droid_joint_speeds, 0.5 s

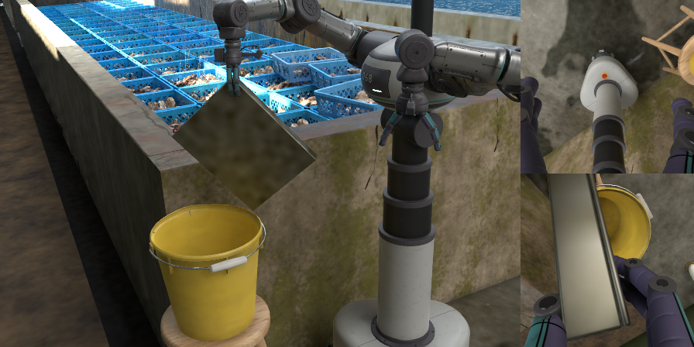R joints 125 -1 34 40 -22 -84 -37, 450 -73 1048, 7 12 -99, 52 84 14, 0, tips 0 -4 95, 8 5 97, -8 5 97. L joints 142 79 56 110 105 103 -15, 271 330 1004, 0 0 -100, 71 -71 0, 83, tips 0 50 96, 8 -49 97, -8 -49 97. Torso joints 292. Camera 915 1119 1363, -37 -85 -38, -91 42 -6

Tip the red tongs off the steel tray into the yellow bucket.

[0.01, 0.06, 0.07, 0.12, 0.03, 0.18, -0.11, 1.00, 0.000, 0.000, 0.000, 0.000, 0.000, 0.000, 0.000, 0.000, 0.000, 0.00, 0.00, 0.00, 0.00, 0.00, 0.00, 0.00, 0.00, 0.000, 0.000, 0.000, 0.000, 0.000, 0.000, 0.000, 0.000, 0.000, 0.000]
